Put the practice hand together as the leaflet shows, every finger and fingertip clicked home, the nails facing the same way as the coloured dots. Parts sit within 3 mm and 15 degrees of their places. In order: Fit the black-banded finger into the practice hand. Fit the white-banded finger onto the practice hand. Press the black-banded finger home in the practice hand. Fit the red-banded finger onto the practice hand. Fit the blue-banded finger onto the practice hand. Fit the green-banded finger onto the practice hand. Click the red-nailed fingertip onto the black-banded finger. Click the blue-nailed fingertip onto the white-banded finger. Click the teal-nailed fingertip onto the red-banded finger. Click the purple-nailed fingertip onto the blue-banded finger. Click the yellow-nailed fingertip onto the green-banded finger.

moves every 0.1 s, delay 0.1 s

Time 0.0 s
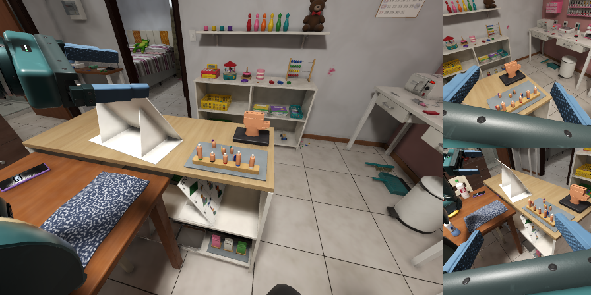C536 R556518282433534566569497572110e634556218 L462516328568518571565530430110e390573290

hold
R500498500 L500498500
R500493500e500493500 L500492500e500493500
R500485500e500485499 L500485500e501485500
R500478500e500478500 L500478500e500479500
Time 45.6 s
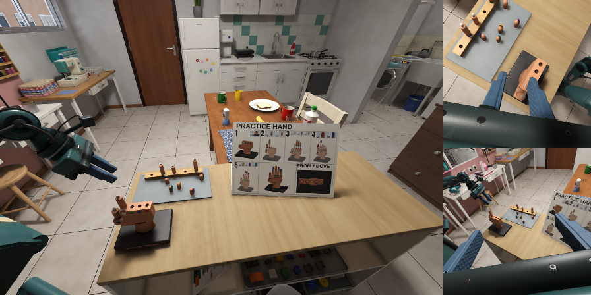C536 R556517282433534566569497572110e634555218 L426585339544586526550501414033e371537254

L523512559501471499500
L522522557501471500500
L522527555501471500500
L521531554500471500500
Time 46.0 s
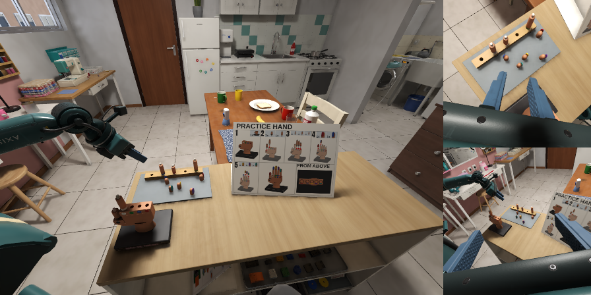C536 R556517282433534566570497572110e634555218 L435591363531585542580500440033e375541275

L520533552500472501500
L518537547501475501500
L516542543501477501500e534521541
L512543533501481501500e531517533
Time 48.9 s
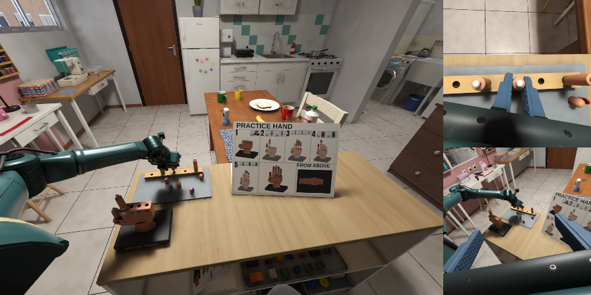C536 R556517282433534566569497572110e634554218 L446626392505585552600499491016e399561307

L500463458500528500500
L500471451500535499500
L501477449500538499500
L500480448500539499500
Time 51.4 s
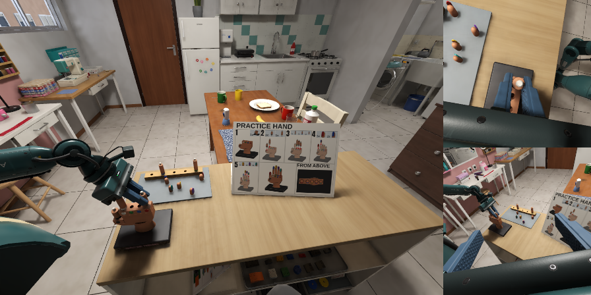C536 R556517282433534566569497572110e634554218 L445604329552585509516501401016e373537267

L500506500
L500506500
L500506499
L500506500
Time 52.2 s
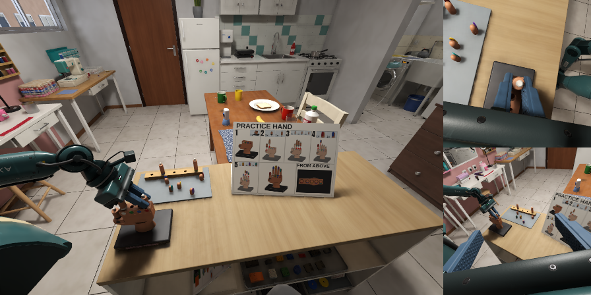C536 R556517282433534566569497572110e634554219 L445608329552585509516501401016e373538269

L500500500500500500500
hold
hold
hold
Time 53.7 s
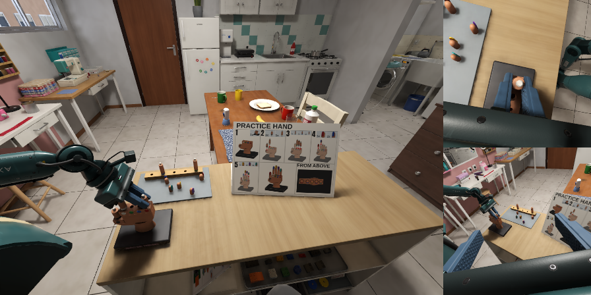C536 R556517282433534566569497572110e634554218 L445608329552585509516501401016e373537268

L500500500500500500510
hold
hold
hold
L500494500
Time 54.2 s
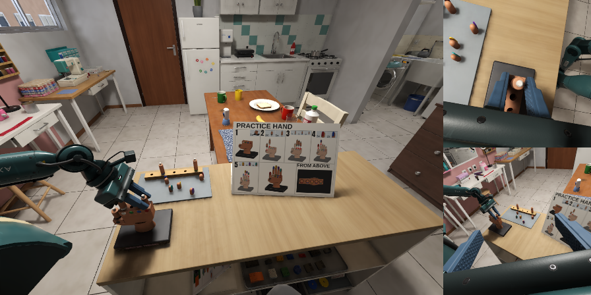C536 R556517282433534566569497572110e634554218 L445608329552585509516501401026e373537268

L500478500
L500461503500496500500
L499448510500489500500
L496450524500483500500
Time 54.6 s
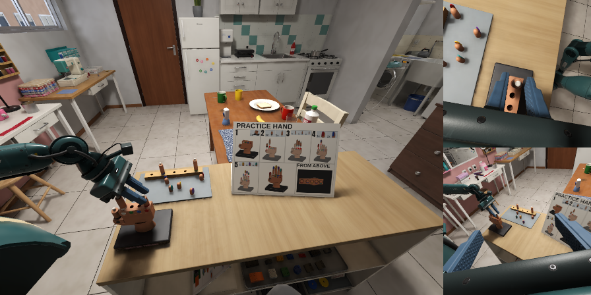C536 R556517282433534566569497572110e634554218 L445599329551585510517501402026e373536266

L493469543499477500500
L491494558499473500509
L491516563500470500500
L490529561501469500500
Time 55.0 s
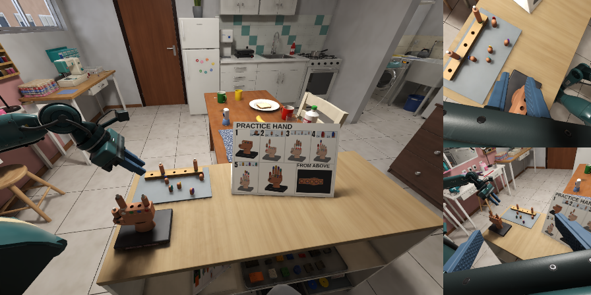C536 R556517282433534566570497572110e634554218 L442586345546585524546500411028e374538271

L490536558500469500500
L489539556500469500500
L490540554500471501500
L490539550501475501500
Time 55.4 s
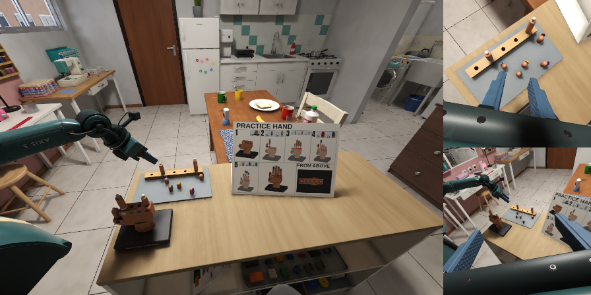C536 R556517282433534566570497572110e634554218 L438598369532585541580499440035e379546285

L492537542501481501500e520519527
L493533532501486501500e518514522
L496526521501492501500
L498519512
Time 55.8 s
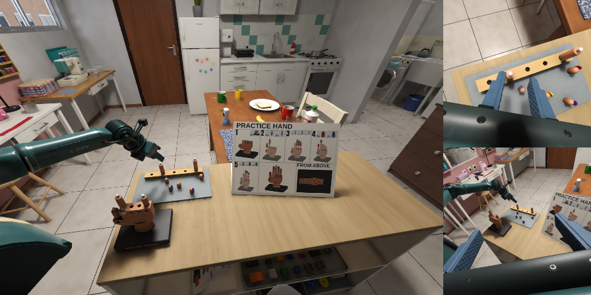C536 R556517282433534566570497572110e634554218 L435613387519585549594499465035e387554296

L499511505
L500504501500500500500
hold
hold
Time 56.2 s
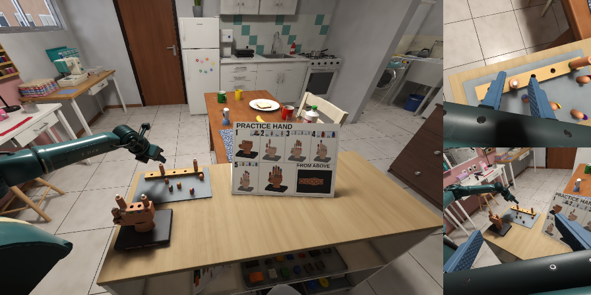C536 R556517282433534566570497572110e634554218 L434618390518585549595499468035e390557299

L499510500
L499520500
L500525499
L500522500
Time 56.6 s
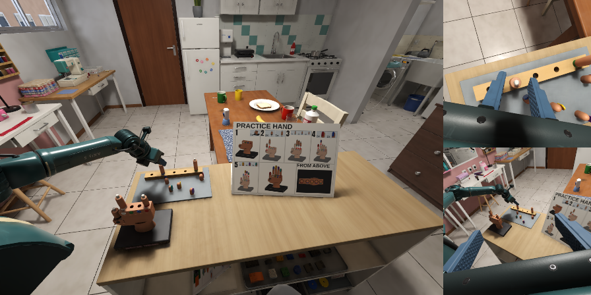C536 R556517282433534566569497572110e634554218 L434623390517585549595499468035e390558299

L501518500
L500513500500500500466
L500507500
L500502500
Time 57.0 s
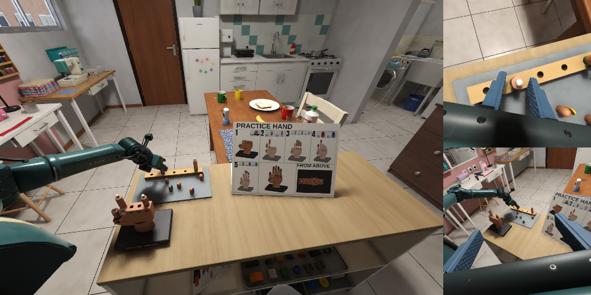C536 R556517282433534566569497572110e634554218 L434630390517585549595499468029e392561300

hold
hold
hold
L500497500
L500483500
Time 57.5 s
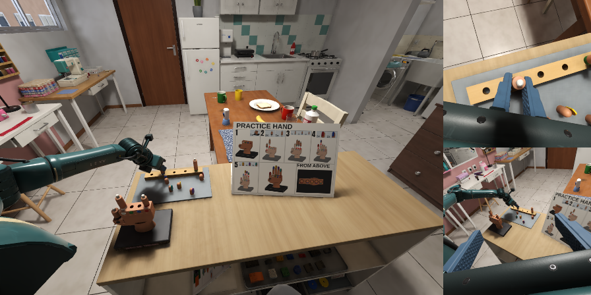C536 R556517282433534566569497572110e634554218 L434630390517585549595499468017e392561300

L500467497501502500500
L502457483500510500500
L503457465500519500500
L504462449500529500500
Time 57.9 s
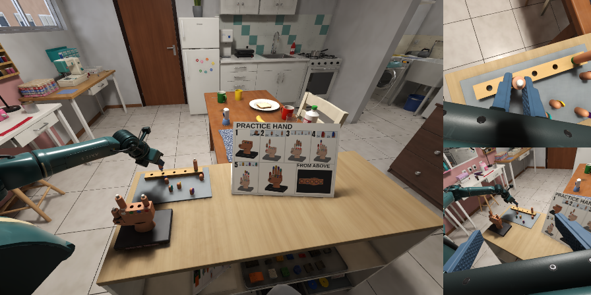C536 R556517282433534566569497572110e634554218 L434619388520585549593500463017e388556297

L505469440499535500500
L506475435499539500500
L506477434499540499500
L505479433499539499500
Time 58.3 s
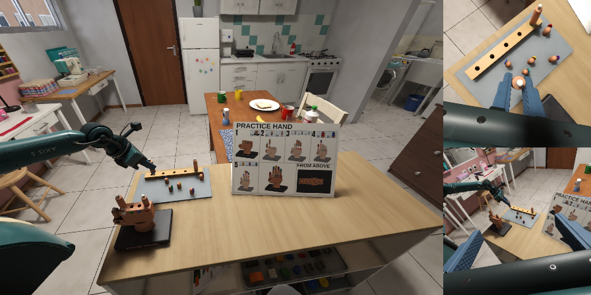C536 R556517282433534566569497572110e634554218 L436605365538585536567501426017e378545282

L505481435499535499500
L504485441499528499500e492484469
L502490450499520499500
L501498465
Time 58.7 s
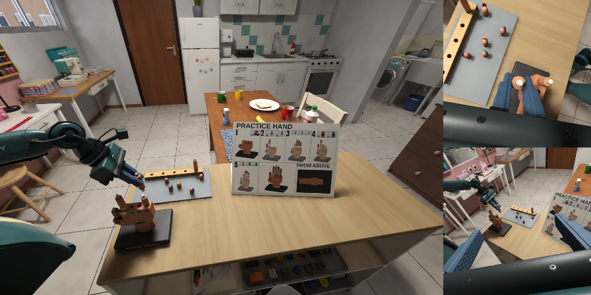C536 R556517282433534566569497572110e634554218 L438597338550585514525501403017e373536268

L501505479500504500500
L501506490
hold
hold
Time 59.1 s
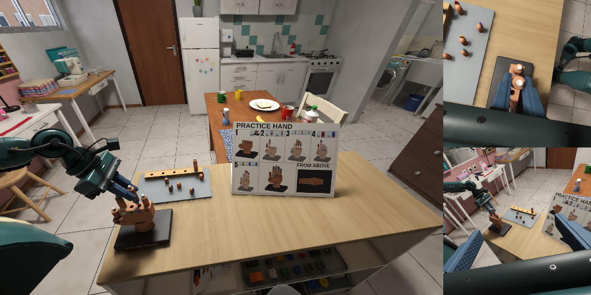C536 R556517282433534566569497572110e634554218 L439598328552585509515501401017e372533262

hold
L501501501
L502502501
L502503500
L501505500
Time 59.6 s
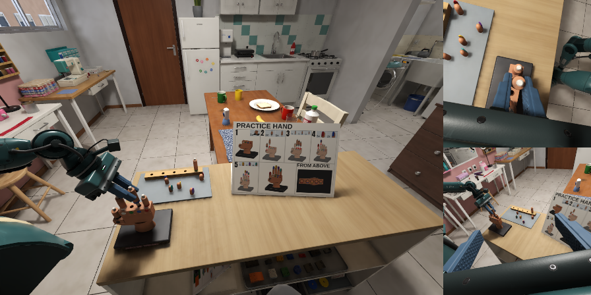C536 R556517282433534566569497572110e634554218 L439598328552585509515501401017e372533262

L500506500
L500506500
L500506500
L500506500
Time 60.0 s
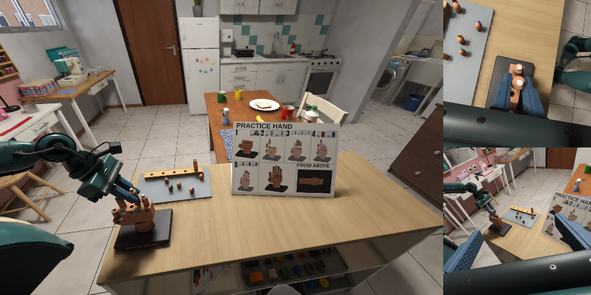C536 R556517282433534566569497572110e634554218 L439600328552585509515501401017e372533263

L500506500
L500506500
L500505500
L500505500
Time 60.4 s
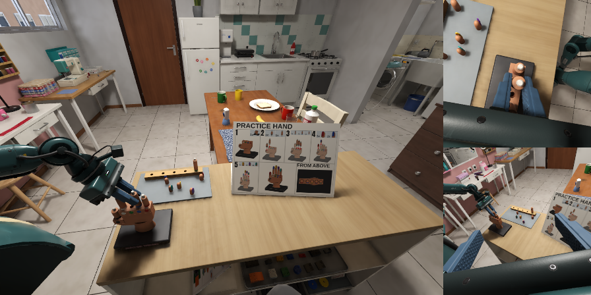C536 R556517282433534566569497572110e634554218 L440603328552585509515501401017e372533264

L500507500
L500509500
L500511500
L500500500
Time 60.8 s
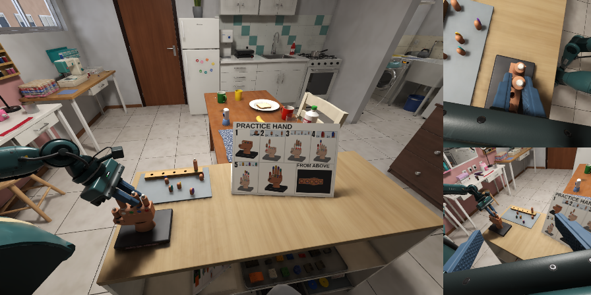C536 R556517282433534566569497572110e634554219 L439604329552585509515502401017e372534264

hold
hold
hold
hold
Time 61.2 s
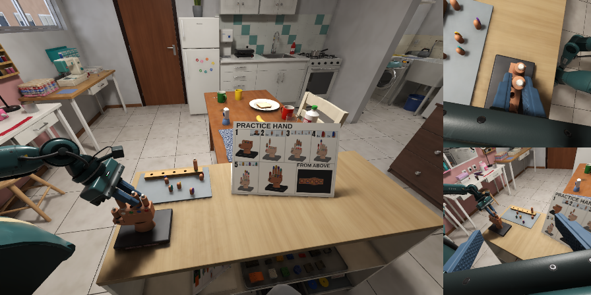C536 R556517282433534566569497572110e634554218 L440603328552585509515501401017e373533264

hold
L500499500
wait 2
L500498500500500500510
L500498500500500500509
hold
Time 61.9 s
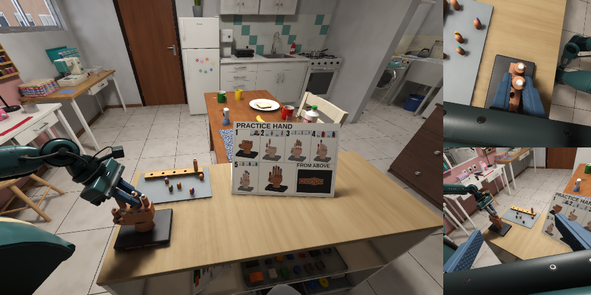C536 R556517282433534566569497572110e634554218 L440603328552585509515501401022e372533264

hold
L500492500
L500476500
L502459504500497500500
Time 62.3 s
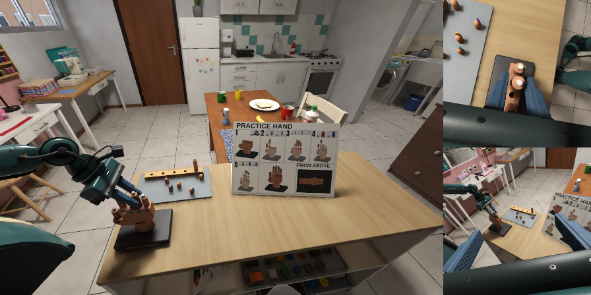C536 R556517282433534566569497572110e634554218 L440602328552585509515501401026e372533263

L505447511500492500500
L511452524499488501500
L520470541499485501500
L526493554499483501508
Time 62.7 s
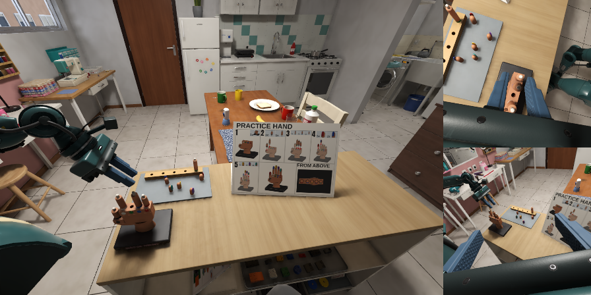C536 R556517282433534566569497572110e634554219 L441583333550586514525501403026e372533263

L528513557499481501500
L527526556500480501500
L526532554500480501500
L525534553500480501500e530528543
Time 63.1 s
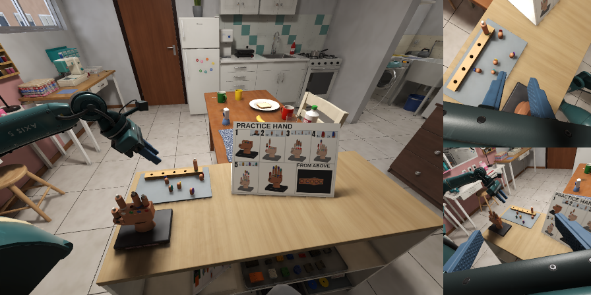C536 R556517282433534566570497572110e634554218 L452585355544586524549500413034e379546285

L525535553500479502500e534525541
L525536552500481502500e538523539
L525537550500482501500
L522536546500485501500
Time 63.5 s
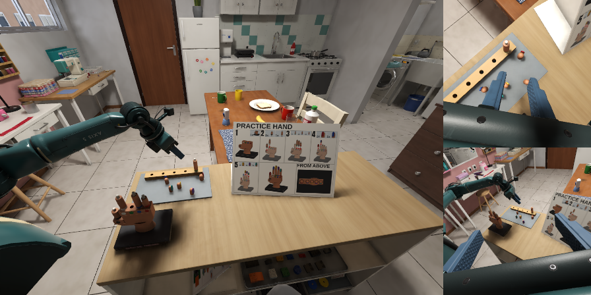C536 R556517282433534566570497572110e634554218 L462599377535587534572499430034e393557303

L518533539500489501500
L513528529501493501500
L509524519501496501500
L505517510
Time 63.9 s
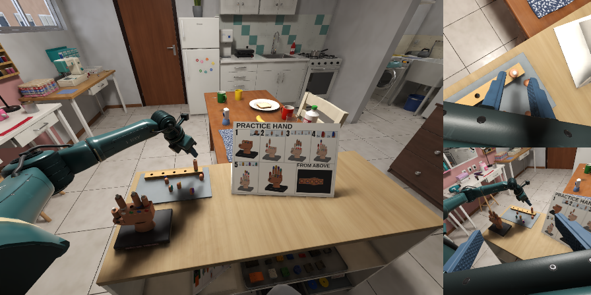C536 R556517282433534566570497572110e634554218 L470612393528588538582498443034e409564313

hold
L500502501501500500500
hold
hold
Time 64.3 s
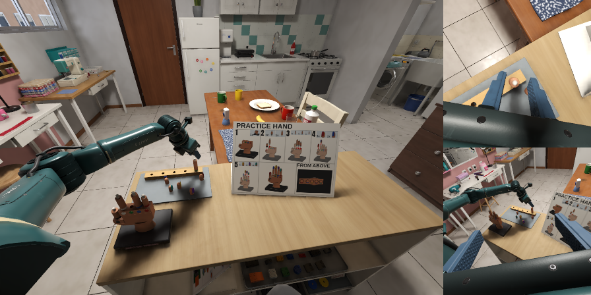C536 R556517282433534566570497572110e634554218 L471616396527588539583499445034e412566315

hold
L499511500
L499520499
L500525499
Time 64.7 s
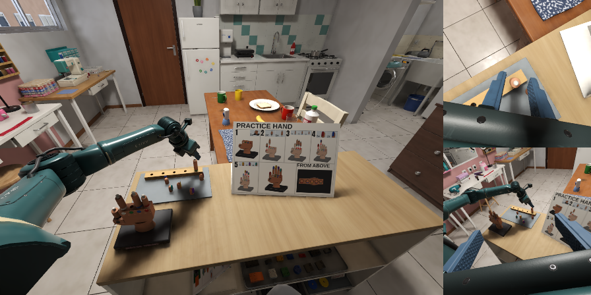C536 R556517282433534566569497572110e634554218 L471619396527588539583499445034e412566314

L500522500
L500518500
L500513500500500500466
L501507500
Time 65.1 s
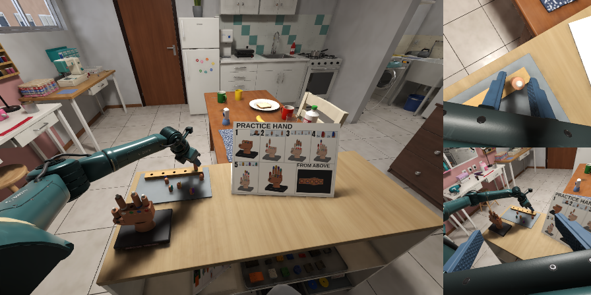C536 R556517282433534566569497572110e634554218 L471627396527588539583499445034e413570314

hold
hold
hold
hold
L499497500
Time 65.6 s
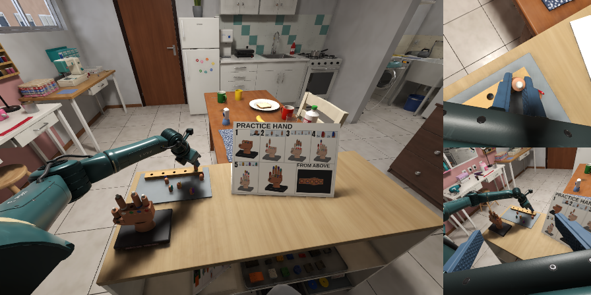C536 R556517282433534566569497572110e634554218 L471628396527588539583499445017e414571314

L499483500
L499467499
L497453490500503500500
L494447479500507500500
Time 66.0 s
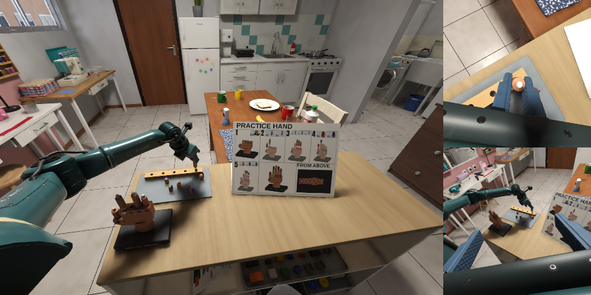C536 R556517282433534566569497572110e634554218 L471619395527588540583499445017e412568314

L490449467500510500500
L487456457499512500500
L484462449499513500500
L483465446499515500500
